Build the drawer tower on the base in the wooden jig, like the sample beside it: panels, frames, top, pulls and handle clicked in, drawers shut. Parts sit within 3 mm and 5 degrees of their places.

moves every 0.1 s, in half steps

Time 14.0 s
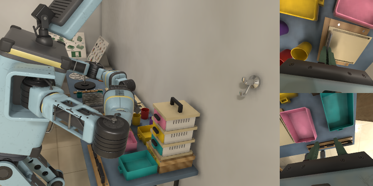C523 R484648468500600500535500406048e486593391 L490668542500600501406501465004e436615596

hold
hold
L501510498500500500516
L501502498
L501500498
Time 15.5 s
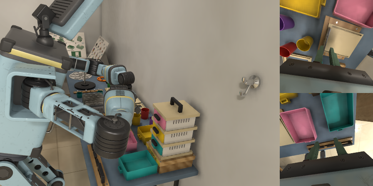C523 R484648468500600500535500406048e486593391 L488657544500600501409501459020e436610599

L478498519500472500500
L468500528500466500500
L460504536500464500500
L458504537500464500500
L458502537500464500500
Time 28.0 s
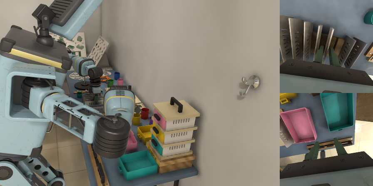C523 R484648468500600500535500406048e486592391 L438670593499600500535500406018e375603635

hold
hold
hold
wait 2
L500484500
L501466498
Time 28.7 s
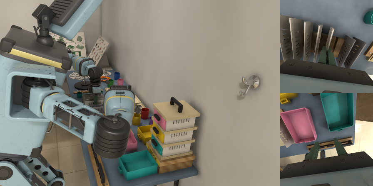C523 R484648468500600500535500406048e486593391 L438668593499600500535500406004e375603635

L505440491
L512424481
L524430460
L535450438
L544474420
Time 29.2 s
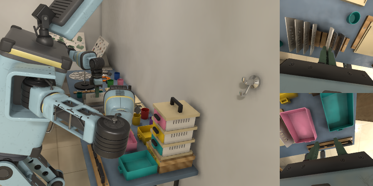C523 R484648468500600500535500406048e486593391 L442652584499600501535501406004e384601634

L549492412e605524468
L553504409e606524460
L551506408e602524452
L551508408e596524445
L549510412e585520441
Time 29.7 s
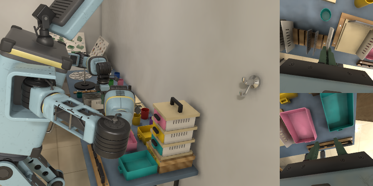C523 R484648468500600499535500406048e486593391 L456652560499600501535501406004e413608622

L538528429
L526544450
L513544473
L506534490
L501522498
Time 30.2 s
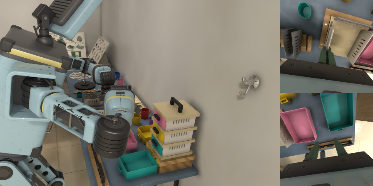C523 R484648468500600500535500406048e486592391 L462661548499600501535501406004e422614612

L500510500
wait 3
L500500500
hold
hold
L511504504
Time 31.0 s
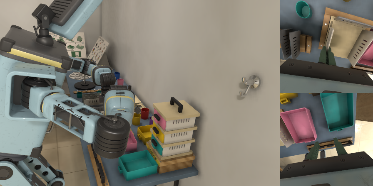C523 R484648468500600500535500406048e486592391 L463663548499600501535501406004e422615612

L521510508
L519516507
L513522505
L507524503
L502522501
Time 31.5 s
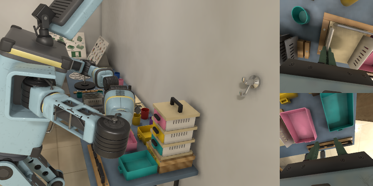C523 R484648468500600500535500406048e486592391 L467668550499600501535501406004e422616611

L500520500
L500518500
L498518499
hold
hold
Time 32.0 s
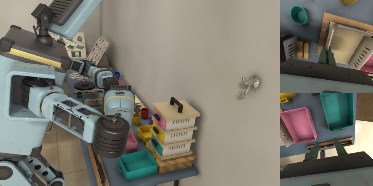C523 R484648468500600500535500406048e486592391 L467668550499600501535501406004e421617611

hold
L500510500500500500516
L500502500
L502492501
hold
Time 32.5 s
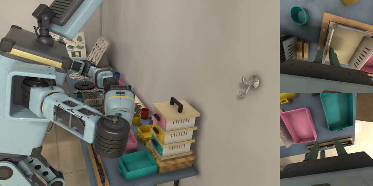C523 R484648468500600500535500406048e486592391 L467668550499600501535501406020e421617611

hold
L500500500
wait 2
R487508506 L500484500
R473518515 L499468502
R451532528 L497458507
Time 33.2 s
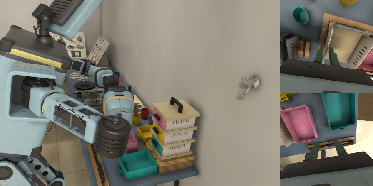C523 R482650469500600500535500406048e487594393 L467665550500600501535501406020e422615612

R432544538 L493454517e498472516
R421550542 L486460542e479470533
R419552544 L477468566500500500520e454472547
R421552542 L469472585
R427546540 L466470592
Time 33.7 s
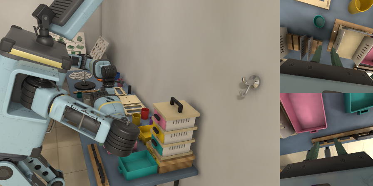C523 R462663481500600499535499406048e493606411 L462655563500600501535501406037e413608622

R443534530 L467470590
R468522517 L469472585
R484512509e502508516 L477478566
R492506503 L486486542
L495494519
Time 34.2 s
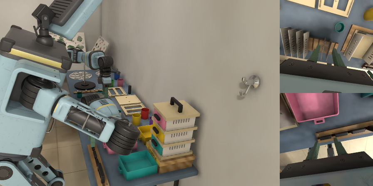C523 R453669486500600499535500406048e493613420 L455648582500600500535500406040e396602631

hold
L500500500
hold
hold
R500512500502502501500
R502526501
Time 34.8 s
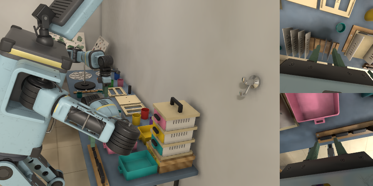C523 R453670486499600500535500406048e493613420 L454648583500600500535500406040e395601632

R502534501
R499532502
R499520502
R500508500
hold
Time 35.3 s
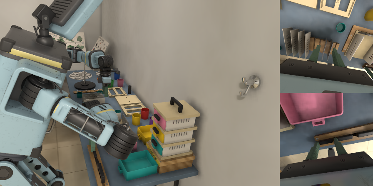C523 R453676486499600500534500406048e491617419 L454648583500600500535500406040e395602632

hold
R500500500500500500460
R500500500500500500460
R500500500500500500460
R500500500500500500490
R500500500500500500490
R500500500500500500490
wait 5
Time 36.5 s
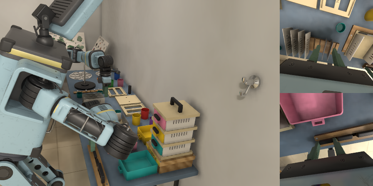C523 R453676486499600500534500406043e491617419 L454648583500600500535500406040e395602632

R500486500
R501470498
R511460489
R523460479500498500500
R543470461e498456439
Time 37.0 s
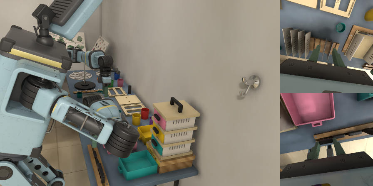C523 R456668483500600501535501406043e492612416 L454648583500600500535500406040e395602632

R558484443500498500500e487452411
R569490432500496500500
R572492429
R577490429498498499500
R574490430498496499500
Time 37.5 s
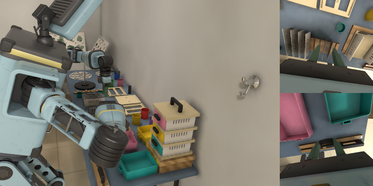C523 R476665464499600500538500407043e484600390 L454648583500600500535500406040e396602632

R572490431
R568492436500498500500
R550494453
R530496473498498499500
R514498486
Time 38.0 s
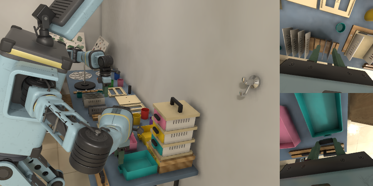C523 R489663451499600500540500408043e475594377 L454648583500600500535500406040e396602632

R507500494
hold
hold
hold
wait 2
R501510498
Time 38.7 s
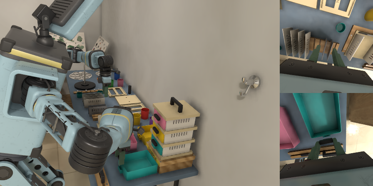C523 R489663450500600499540500408043e474594377 L454648583500600500535500406040e396602632

R500522496502500501500
R500528496
R501526498e502504505
R502520501e506500507
R503514503
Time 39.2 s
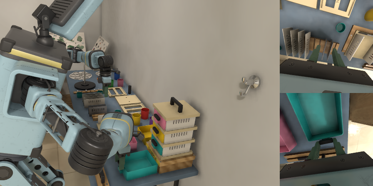C523 R489670450499600500540500408043e474595377 L454648583499600500535500406040e396602632

R504514501
R500518500
R500524500
R500526500
R500520500
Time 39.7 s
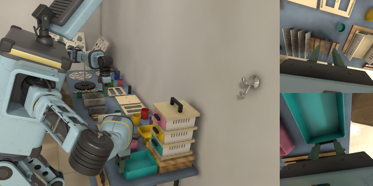C523 R490673450500600500539500408043e475596378 L454648583500600500535500406040e396602632

hold
hold
hold
R500502500
R500482500
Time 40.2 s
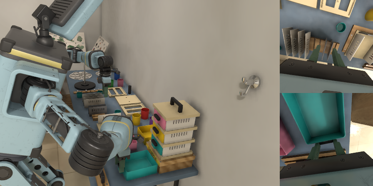C523 R490673450499600500539500408043e475597378 L454648583499600500535500406040e396602632

R502442501
R502406501
R503390499
R501388498
R500390500e498462495
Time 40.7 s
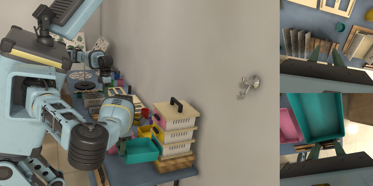C523 R490647450499600500540501408043e473590375 L454648583500600500535500406040e396602632

R502390501e501462498
R500390500e503466503 Le500494500
R500392500e506468507
R500390500501502498500
R500394500
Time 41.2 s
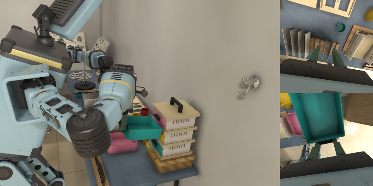C523 R489617450500600501539501408043e474580376 L454648583499600500535500406040e396601632

R503396503
R504408512
R510432534
R516456558
R515478583500502500500e546460574
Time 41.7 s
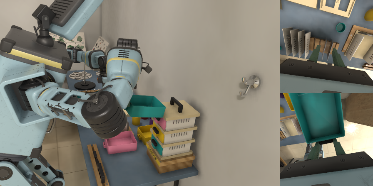C523 R491598459498600500538501407043e482572386 L454648583500600500535501406040e396601632

R507490599e543452583
R491496606503500497500e540462586
R476502606e534474584
R455506590e524476571
R435506569506498496500
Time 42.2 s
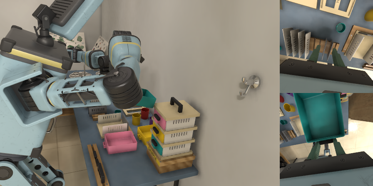C523 R482596483499600500537500407043e492562408 L455648583499600500535500406040e396601632

R433524540
R448544523503502499500
R474574511
R494596504
R500606500
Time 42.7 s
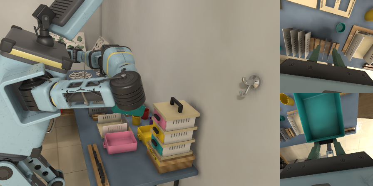C523 R473614488499600501536501407043e495566415 L455648583500600500535500406040e396601632

R498608499e508552495
R498606499e507562498
R500598500
R500576500
R500548500
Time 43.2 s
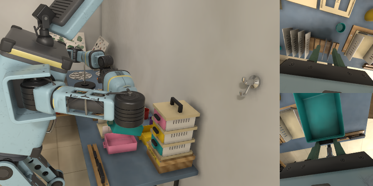C523 R473639488499600500536501407043e497582415 L455648583500600500535500406040e395601632

R499522502
hold
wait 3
B500501500
R500500500 B501503500
B501504500
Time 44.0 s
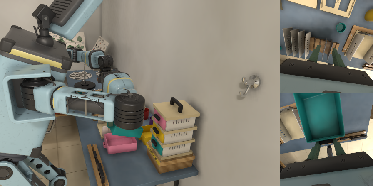C523 R473641488499600501536501407043e497584415 L454648583500600500535501406040e395601632

B502506499
B502507499
B503508500
B503508500
B503509499
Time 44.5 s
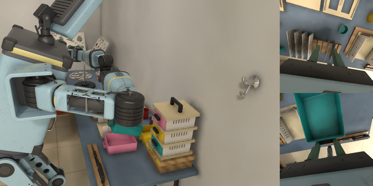C523 R473641493499600501536501407043e497584419 L454648588500600500535500406040e396601636

B503509499
B503509500
B503510500
B504510499
B504509499
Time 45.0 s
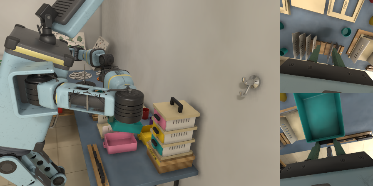C523 R473641498499600501535501406043e497584424 L454648593500600500534500406040e396601642

B503508499
B502508500
B502507500
B502505500
B502504499
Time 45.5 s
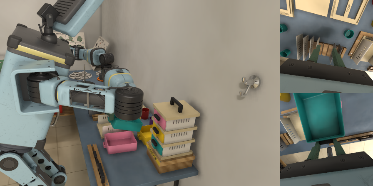C523 R473641502499600500535501406043e496584429 L454648597500600500534500406040e396601646

B501503500
hold
hold
hold
hold
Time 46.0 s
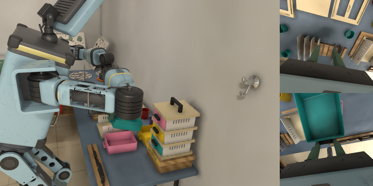C523 R473641503499600501535501406043e496584429 L454648598500600500534500406040e396601647

hold
hold
R487504510
R474512522
R456522541
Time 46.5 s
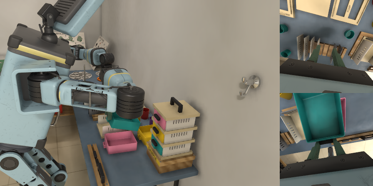C523 R469643506499600500535501406043e497584433 L454648598500600500534501406040e396601647

R440528556
R432532564
R433532562
R448526544499500504500e496518576
R468516526
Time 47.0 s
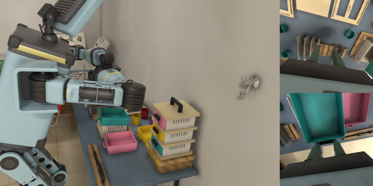C523 R454650521500600500535500406043e499590458 L454648598499600500534500406040e396601647

R484508513
R493504506
R497502503
R497502501
hold
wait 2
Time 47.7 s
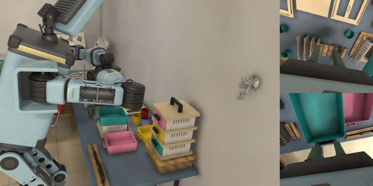C523 R452651522500600500535500406043e498591461 L454648598500600500534500406040e396601647

R494506510502500501500
R490510520503500499500
R489516522
R492524516502500501500
R495538509
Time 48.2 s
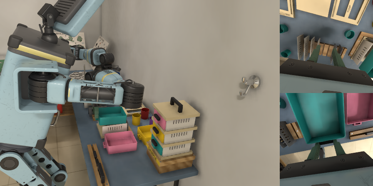C523 R450654526502600501534500406043e497593466 L454648598500600500534500406040e396601647

R497550501
R500558500500500504500
R502556501499500504500
R504540501e496516499
R506522502
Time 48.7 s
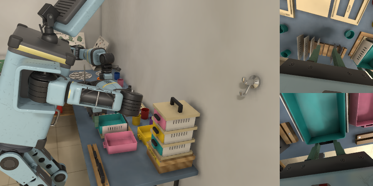C523 R450668527500600501535501406043e496602465 L454648598500600500534500406040e396601647

R507510503499500502500
R508504501
R507502503
R504502501
hold
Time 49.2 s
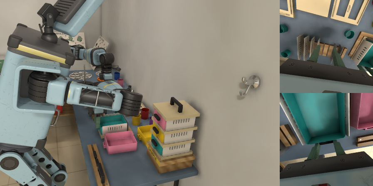C523 R452669527499600500535500406043e496602465 L454648598500600500534500406040e396601647

hold
R500502500502502501511
hold
hold
hold
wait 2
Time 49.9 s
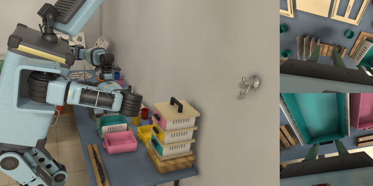C523 R452670527498600500534501406054e496602465 L454648598500600500534500406040e396601647

hold
hold
R500484500 L514504501
R501468498 L531508503
R504456495 L556514505
R510452487 L577518506
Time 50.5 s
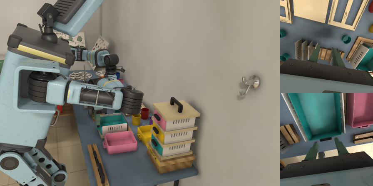C523 R452662526498600501534501406054e497599464 L463650599499600500534500406040e400602645

R521466467 L592522506
R532484446500500500494 L596524507
R541498428e507484410 L596524507
R547504417e500484395 L596524507
R551504413498498499500e492484388 L596524507
